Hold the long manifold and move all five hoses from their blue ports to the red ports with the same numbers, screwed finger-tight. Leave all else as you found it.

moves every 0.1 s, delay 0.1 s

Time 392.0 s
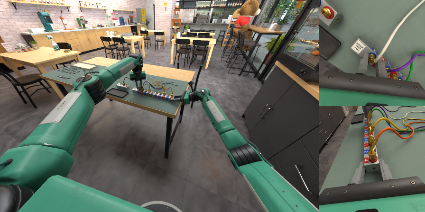C540 R528615404414537535538500593035e593612295 L466611430499600498600501499018e431560344

L501499498500555499500
L501498498500555500500
L501498498500555500500
L501498498500548500492
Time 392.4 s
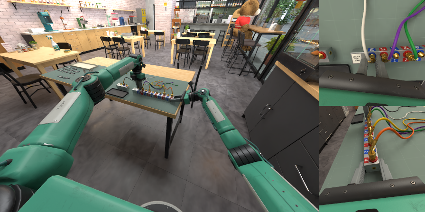C540 R528615404414537535538500593035e593612295 L466611430499600499566499425018e431560344

L500499498500509500500
L500499498500468500500
L500499498500448500500
L500499498500445500500
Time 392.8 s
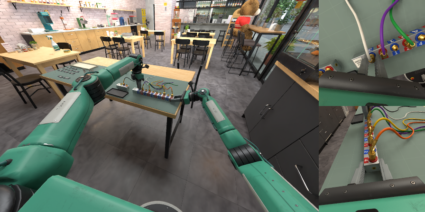C540 R528615404414537535538500593035e593612295 L466611430500600498570499428015e431560344

L500499498501444501493
L500499498501445501500
L500499498500444500500
L500499498500448500510
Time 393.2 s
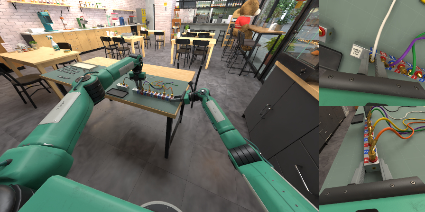C540 R528615404414537535538500593035e593612295 L466611430500600499600500504015e431560344

L500499498500468501503
L500499498500489500500
hold
hold
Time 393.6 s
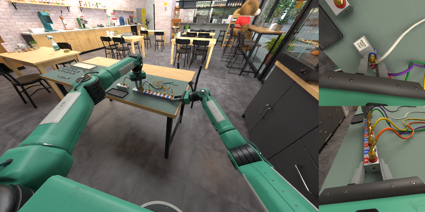C540 R528615404414537535538500593035e593612295 L466611430500600498591501542018e431560344

hold
hold
hold
hold
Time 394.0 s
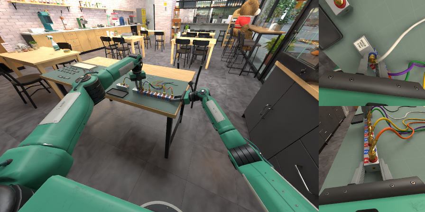C540 R528615404414537535538500593035e593612295 L466611430500600498591501542018e431560344

L502499498
L502499498500504501500
L501499498500523501500
L500499498500544500500
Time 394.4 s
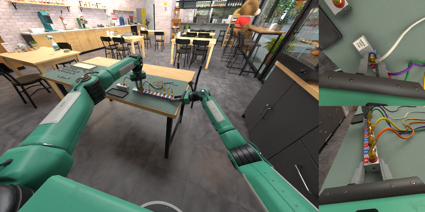C540 R528615404414537535538500593035e593612295 L466611430499600498593501535018e431560344

L500499498500553499500
L501498498500556500500
L501498498500556500500
L501498499500555500500
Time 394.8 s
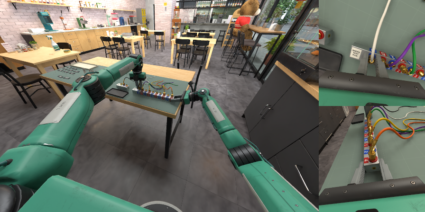C540 R528615404414537535537500593035e593612295 L466611430499600499591500458018e431560344

L500499499500555500500
L500499498500548500492
L500498497500509500500
L501498498500467500492
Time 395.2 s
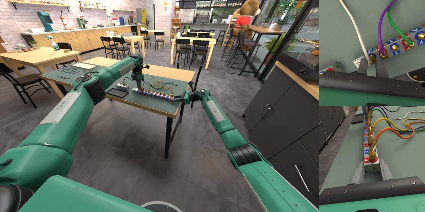C540 R528615404414537535538500593035e593612295 L466611430499600499542499409015e431560344

L500498498500448500493
L501498498500445500500
L501498498501444500500
L501498498501444500500
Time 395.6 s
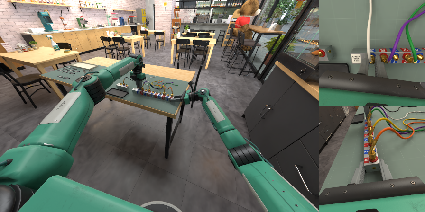C540 R528615404414537535537500593035e593612295 L466611430499600498593500463015e431560344

L501498498500445500500
L502498497500449500510
L502498498500467500503
L501499498
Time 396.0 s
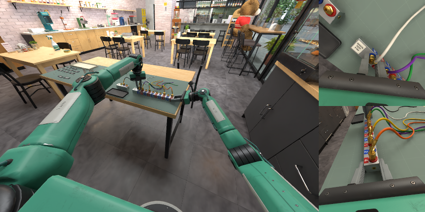C540 R528615404414537535538500593035e593612295 L466611430500600499592501538025e431560344

hold
L501499498500504500500
L501499498500523500500
L501499498500544500500
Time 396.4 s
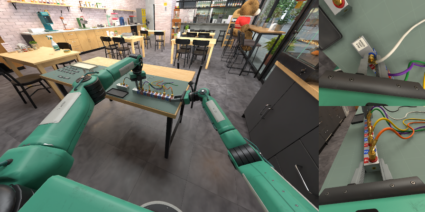C540 R528615404414537535538500593035e593612295 L466611430500600498593501536018e431560344

L501499499501554500500
L501498499501556500500
L500498498500555500500
L500499498499555500500
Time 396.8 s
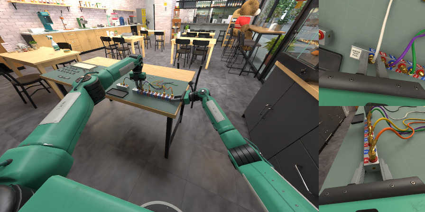C540 R528615404414537535538500593035e593612295 L466611430499600499591500459018e431560344

L501499498500556500500
L501498498500548500492
L500498498500509500500
L500498498500468500500
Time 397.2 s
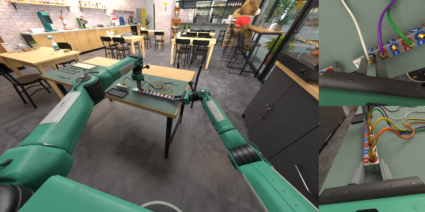C540 R528615404414537535538500593035e592612295 L466611430499600499543499410015e431560344

L500498498500448500500
L500498498500444500493
L501498498501444500500
L501498497501445500500
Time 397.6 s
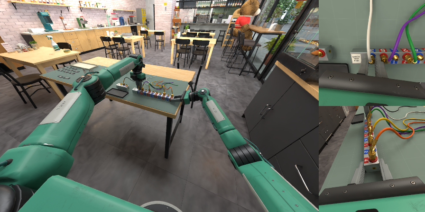C540 R528615404414537535538500593035e593612295 L466611430500600498593500463015e431560344

L501498497500444500500
L502498497500448500510
L502498498500468500503
hold
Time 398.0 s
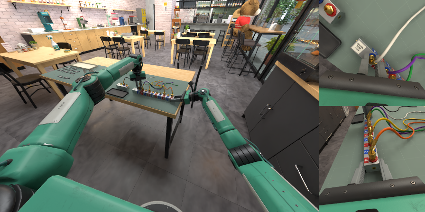C540 R528615404414537535537500593035e593612295 L466611430500600499592501538025e431560344

hold
L501499498500504500500
L501499498500523500500
L501499498500544500500
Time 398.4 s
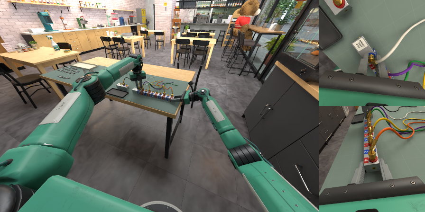C540 R528615404414537535537500593035e593612295 L466611430500600498593501536018e431560344

L501499498500554500500
L501499499500555500500
L500499499500556500500
L500499498500556500500
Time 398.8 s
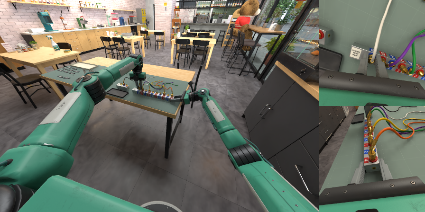C540 R528615404414537535537500593035e593612295 L466611430499600498591500458018e432560344

L500498498500555500500
L501498498500548499492
L501498498500509500500
L500499498500467500500
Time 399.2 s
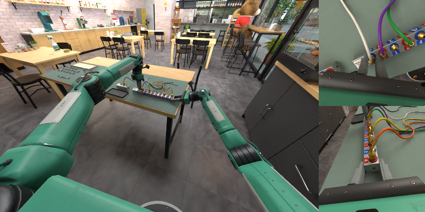C540 R528615404414537535538500593035e593612295 L466611430500600499542499409015e431560344

L500499498500448500493
L500499498501444500500
L500499498501444500500
L501499497500445500500
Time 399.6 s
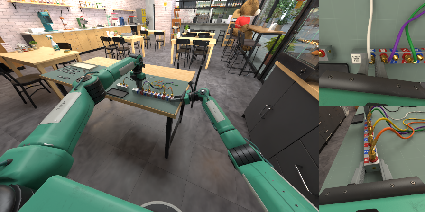C540 R528615404414537535538500593035e593612295 L466611431500600499593500463015e431560344

L501499497500445501500
L502499497500448500510
L502499497500468500503
hold
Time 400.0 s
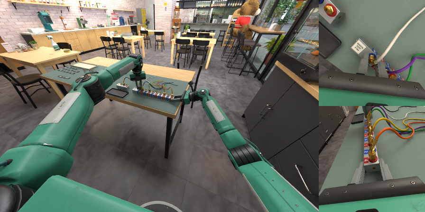C540 R528615404414537535538500593035e593612295 L466611430500600499592500538023e431560344

hold
L501498498500504500500
L501498498500523500500
L501499498500544500500
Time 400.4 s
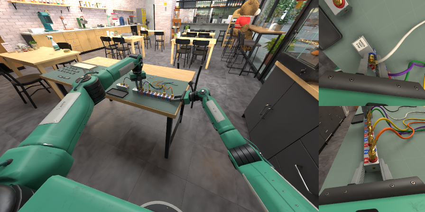C540 R528615404414537535538500593035e593612295 L466611430500600499593501536018e431560344

L501499499500553500500
L500499499500555500500
L501498498500556500500
L500498498500556500500
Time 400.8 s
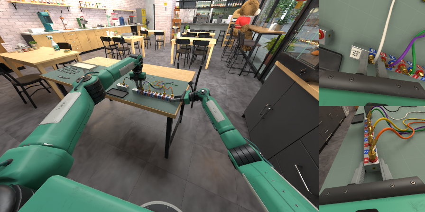C540 R528615404414537535538500593035e593612295 L466611430499600499591500459018e431560344

L500499498500556500500
L500499498500548500492
L501498498500509500500
L500498499500467500500
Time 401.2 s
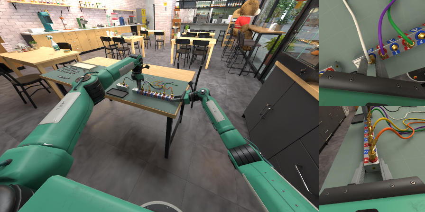C540 R528615404414537535538500593035e593612295 L466611430499600499543499409015e431560344

L501498499500448500493
L501498498500445500500
L501498498501444500500
L501498498501444500500
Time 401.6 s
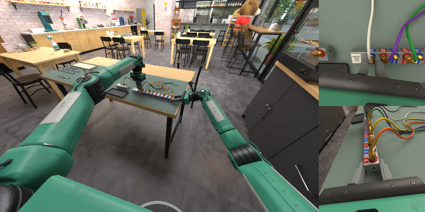C540 R528615404414537535538500593035e593612295 L466611430500600499593500463015e431560344

L501498498500445500500
L502498498500448500510
L502498498500468500503
hold
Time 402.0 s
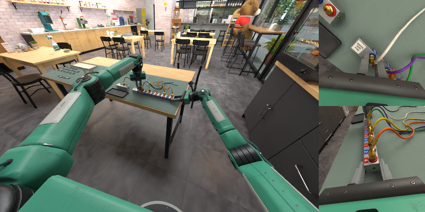C540 R528615404414537535538500593035e593612295 L466611430500600499592501539021e431560344

L501499498500499500500
hold
hold
hold
hold
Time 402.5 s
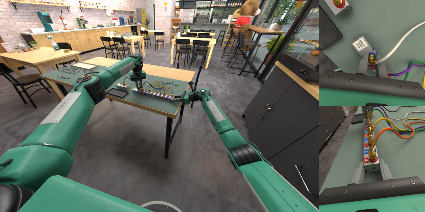C540 R528615404414537535538500593035e593612295 L466611430500600498591501542018e431560344

L501499497
L501499497500504500500
L501499497500523500500
L500499498500543500500
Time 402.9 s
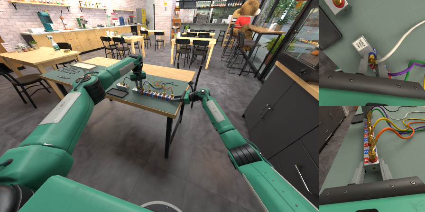C540 R528615404414537535538500593035e593612295 L466611430500600498594501535018e431560344

L500499499500553500500
L501499498500555500500
L501498498500556500500
L501498498500556499500
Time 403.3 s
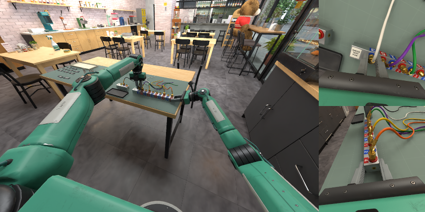C540 R528615404414537535538500593035e593612295 L466611430499600499591500459018e431560344

L501499498500555499500
L500499498500547500492
L500499498500509500500
L500498498500468500494
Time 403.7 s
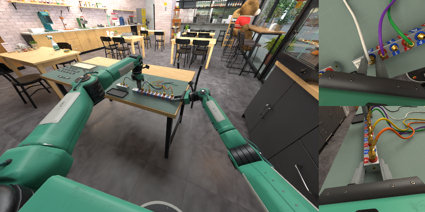C540 R528615404414537534537500593035e593612295 L466611430499600499543499410015e430560344

L500498498500448500500
L500498498500444500493
L501498498500443501500
L501498497500444501500
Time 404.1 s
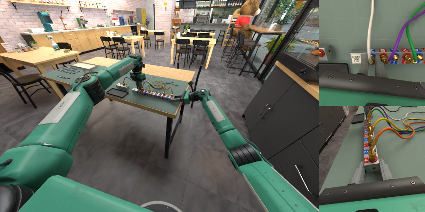C540 R528615404414537534537500593035e593612295 L466611430500600499593500464015e431560344

L502498497500445500500
L502498497500449500510
L502498497500468500503
R500499499
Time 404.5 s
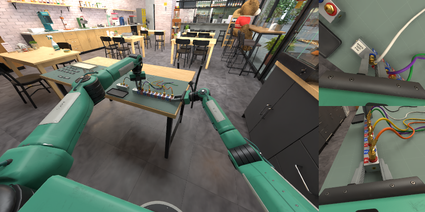C540 R528615404414537534537500593035e593612295 L466611430500600498592501539025e431560344

L500499498500498500500
L501499499500503500500
L501499499500523500500
L501499499501545500500
